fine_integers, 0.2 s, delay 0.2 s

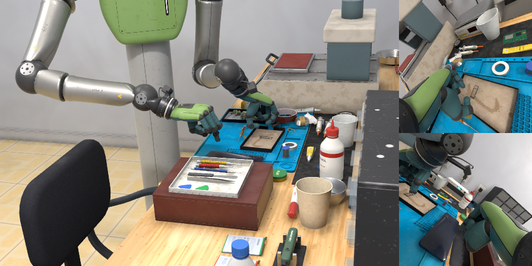R 481 126 81, 21 45 -87, 38 78 49, 0, tips 21 44 80, 17 48 125, 6 44 74, -10 40 66, -22 39 60. L 338 297 32, -1 0 -100, 31 -95 0, 13, tips 17 -27 106, 17 -66 107, 6 -43 74, -10 -40 66, -21 -39 59. Camera 1789 -110 644, -92 13 -38, 17 98 -7
48077,12641,8064,6547,28669,7614,0,2085,4417,8043,1732,4782,12455,604,4351,7434,-997,4038,6615,-2222,3868,5958,33770,29656,3181,31019,4884,-167,1251,1697,-2746,10627,1731,-6650,10749,632,-4345,7439,-979,-4040,6576,-2149,-3900,5941

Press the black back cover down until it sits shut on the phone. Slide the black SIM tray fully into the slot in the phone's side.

47414,16239,5178,6399,28299,8324,0,2075,4393,8018,1732,4769,12471,631,4354,7448,-973,4036,6627,-2222,3875,5992,33738,29710,2766,30834,6259,-62,1222,1735,-2741,10583,1681,-6652,10736,628,-4350,7399,-988,-4035,6500,-2112,-3834,5917
